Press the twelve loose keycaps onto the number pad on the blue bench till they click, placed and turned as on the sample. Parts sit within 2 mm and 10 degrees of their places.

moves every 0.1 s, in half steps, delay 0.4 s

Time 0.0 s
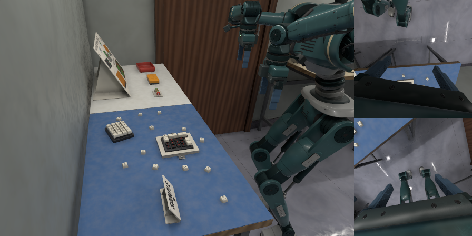C530 R574574506500600501505499600110e579534579 L579586431500600499494499400110e619502374

hold
B503501501
B509505505
B519510511
B529516516
B537520520
B544524524
B550527528
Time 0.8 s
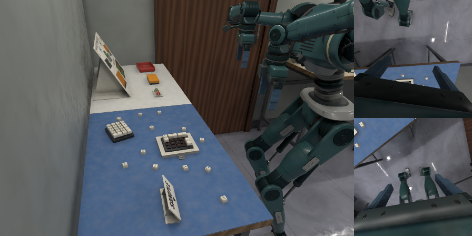C530 R571574504499600500504500600110e577534578 L577586429500600499495499400110e619502374

B554530531
B557532532
B559533533
B559533533
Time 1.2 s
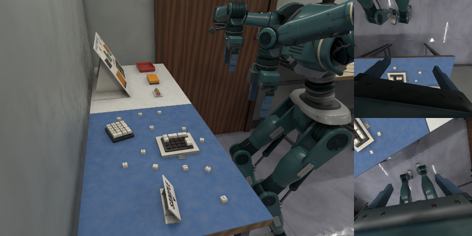C530 R554574490499600500498500600110e556534565 L565586415500600499502499400110e610502364

B557532532
B553530530
B549527527
B543524524
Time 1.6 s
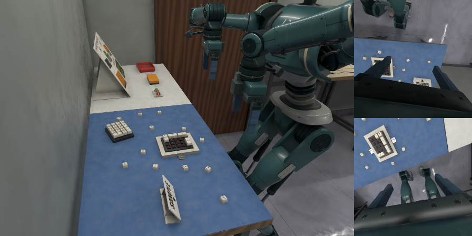C530 R529574466500600501488499599110e525534542 L547586393500600499511499401110e598502347

B536520520
B528515516
B519510511
B510505506
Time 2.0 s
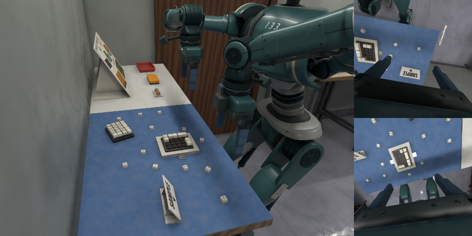C530 R509574442500600501479499598110e497534517 L533586371500600500520500402110e588502329

hold
hold
hold
hold
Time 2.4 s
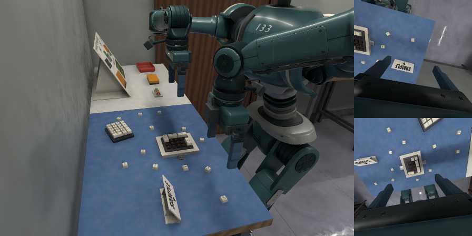C530 R500575430500600501475499597110e483534503 L528586360500600500524500403110e583502319

hold
hold
L503500494500498500500
L503500486499494501500
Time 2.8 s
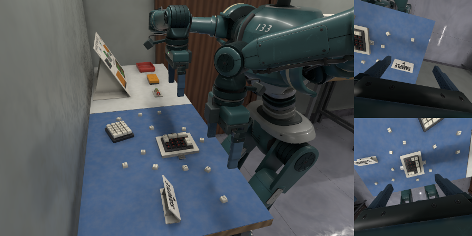C530 R500574431499600500475499597110e483534502 L528586360500600499524499403110e583502319

L506500478499490501500
L511502471499486501500e530510494
L514504465499484501500e536514494
L515506464499482501500e543522490
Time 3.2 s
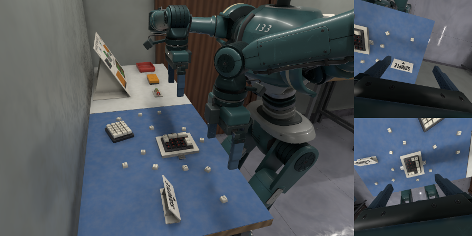C530 R500574430499600500475499597110e483534502 L528586360500600499525499403110e584503319

L518510464499480501500e544534489
L521516467501480501500e544540489
L522520471503480500500e544548489
L521524478503480500500e539556489
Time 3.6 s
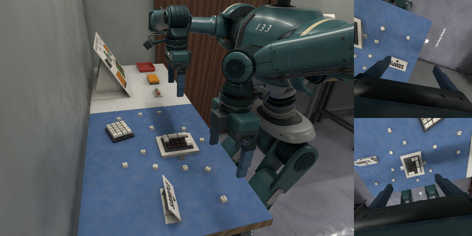C530 R500574430500600500475499597110e483534502 L530587353499600498536499407110e590505317

L517530489506484500500e531564490
L513534499507486499500e523570490
L508536509507490499500e512572492
L501536518506494497500e499574490
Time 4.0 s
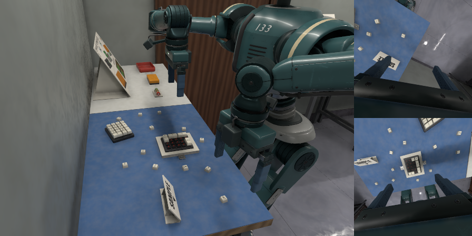C530 R500575430500600500475499597110e483534502 L535590346498600500549501413110e600514315

L495534530506498497500
L490534534504502499500e478570494
L486530538504506499500e468560497
L480522540501508499500e459554497
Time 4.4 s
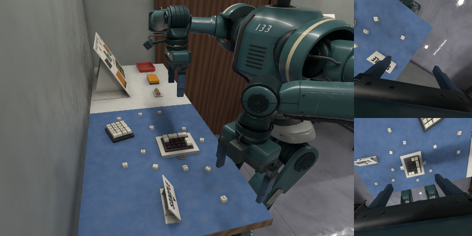C530 R500574430500600500475499597110e483534502 L537598347498600505557505418110e605529312

L480520540499510499500e450544500
L480516537497512500500e450536502
L482512533494512500500e449530504
L483510529494512500500e452522504
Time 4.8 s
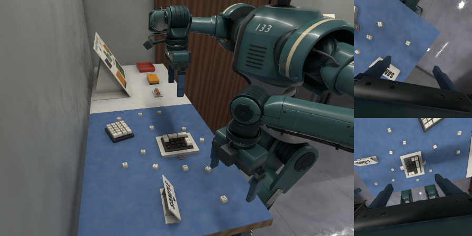C530 R500574430499600500475499597110e483534502 L534604355500600509555507417110e600544311

L483506526493512501500e456514503
L487504521493510501500e462506503
L490502515496508501500
L493500510496506501500
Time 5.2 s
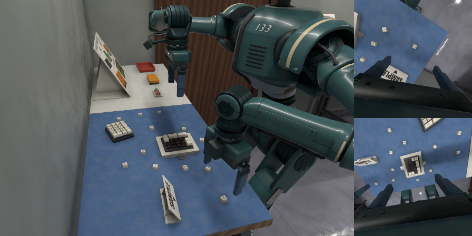C530 R500575430499600501475499597110e483534502 L530608363501600505548504412110e589553312

L497500506
hold
hold
R492500532 L521510499500502500460
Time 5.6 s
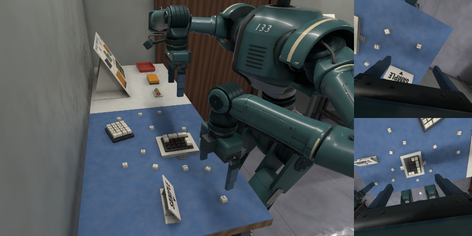C530 R500574430499600500475499597110e483534502 L528608366500600501542501409110e581555313

R482500569499500499500 L541522497500504500460
R474498601 L543544499500504500460
R469498619 L531564498500506500460
R467500626 L517568498500506500460
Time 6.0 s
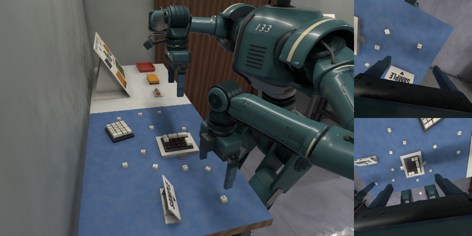C530 R500574431499600500475499597110e483534502 L528608367500600500541500409108e580556313

R467502629 L509558497500504500460
R464500629 L503540500500502500462
R466500628503502500500 L500524500500502500500
R469500614
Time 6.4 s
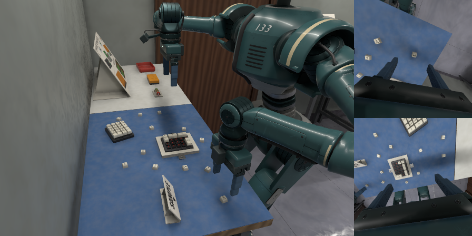C530 R494574454500600499475501597110e487536523 L536619366500600500537500407072e587555312

R475500594 L500504500
R481500564 L500500500
R489500538
R494500517
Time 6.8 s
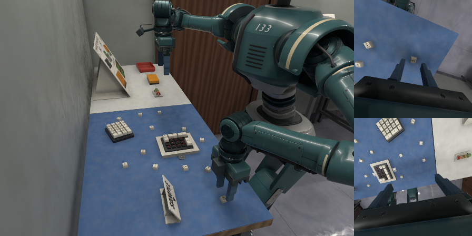C530 R487574481500600500476500597110e501538550 L536627366500600500535500406036e587558313

hold
R500500500
hold
hold
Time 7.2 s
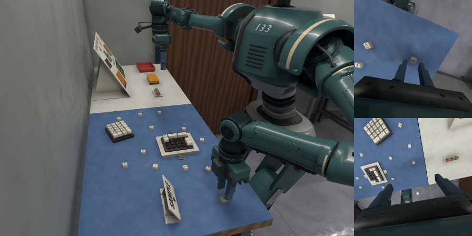C530 R484574493500600500476500597110e512538560 L536627366500600500535500406030e587558313

L500520500
L501538499500498500500
L503538500
L503524500500500500494
L500512500
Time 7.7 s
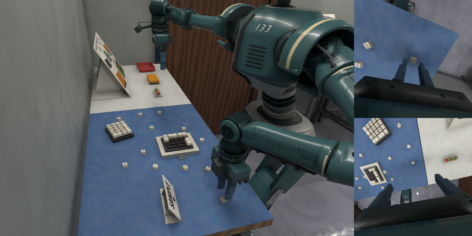C530 R484574493500600501476500597110e513538560 L536627366500600500535500406030e587558313

L499506501
hold
L500504500500500500489
hold
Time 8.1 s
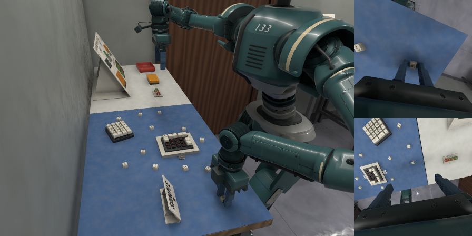C530 R484574493500600501476500597110e513538560 L537634366500600500536500407024e587560314

L500504500
hold
L500500500500496500494
L498480504500484500500
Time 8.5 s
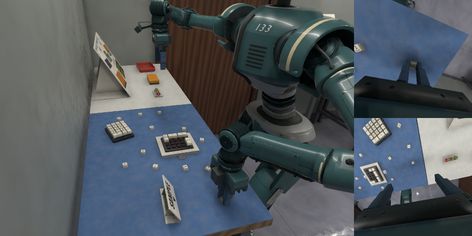C530 R484574493500600500476500597110e512538560 L537634366500600500536500407017e587561314

L494458511500470500500
L480448540501456499500e462512506
L463450572501446499500e421540521
L451466592499442499500
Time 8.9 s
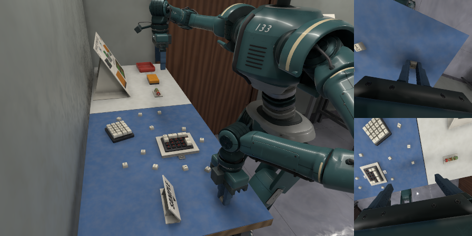C530 R484574493500600501476500597110e512538560 L537634366500600500538500407017e587561314

L445484603500440500500
L444494607500440500500
L444498607500440500500
L445500608500440500500e395528584
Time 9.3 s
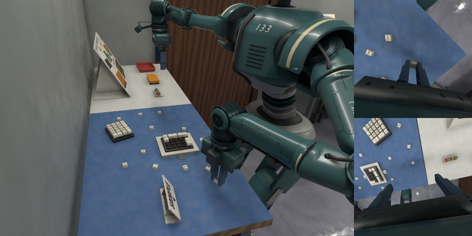C530 R484574493500600501476499597110e512538560 L531623377500600500567500426017e579564316

L445500608500440500500e395498581
L444498607500440500500e402486583
L445498606501442501500e420496591
L451500594501448501500e438494583
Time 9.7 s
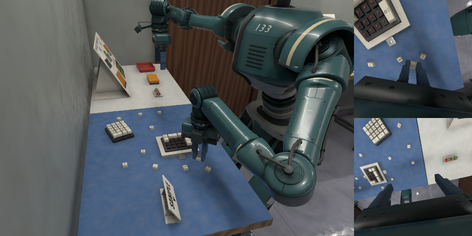C530 R484574493500600501476499597110e512538560 L519622400501600500593499462017e555579332

L460500578501456501500e454490571
L473500553501468501500
L483500532501482501500
L494500514501492499500
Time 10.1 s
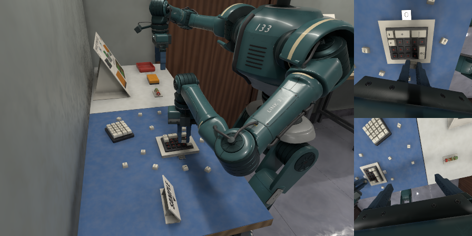C530 R484574493500600501476499597110e512538560 L509622421500600500600500500017e534579351

L498500504
hold
hold
hold
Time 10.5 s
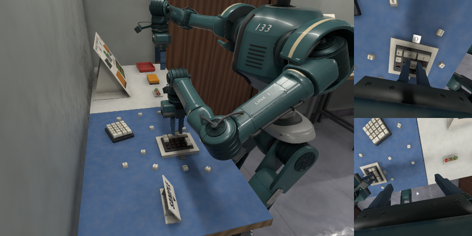C530 R484574493500600501476499597110e512538560 L502622433500600500597500524017e527578363

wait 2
L499502493
L499506490499502501500
L499514493
L500518497
L500520500
L500518500
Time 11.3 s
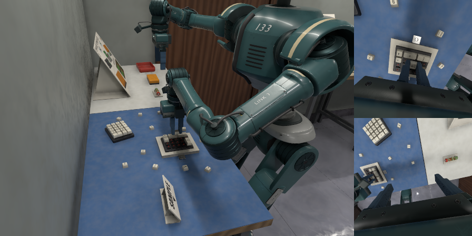C530 R484574493500600501476500597110e513538560 L502622433501600500597499525017e527578363

L500512500
L500506500500500500510
L500502500500500500505
hold
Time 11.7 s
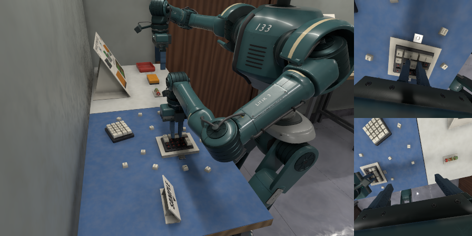C530 R484574493500600501476500597110e513538560 L502626432500600500597500525017e528579362

hold
L500498500
L500488500
L500480500
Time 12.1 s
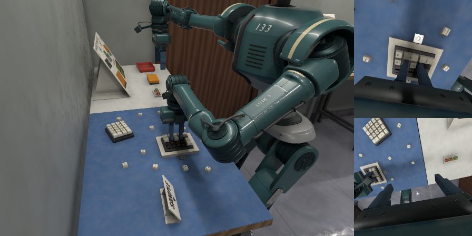C530 R484574493500600501476500597110e513538560 L502627432500600500597500525022e529579362

L499484501
L499494501500500500478
hold
L500500500
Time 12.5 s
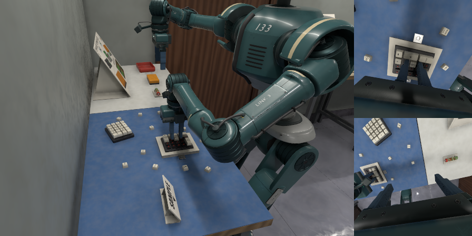C530 R484574493500600501476500597110e513538560 L502626432500600500597500524022e528579362

hold
hold
L500508500
L500516500
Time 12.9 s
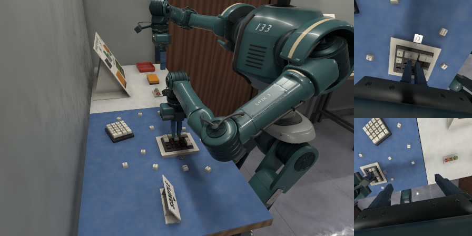C530 R484574493500600501476500597110e513538560 L502624432500600500597500524004e528578362

L500518500
L500518500
L500520500
hold
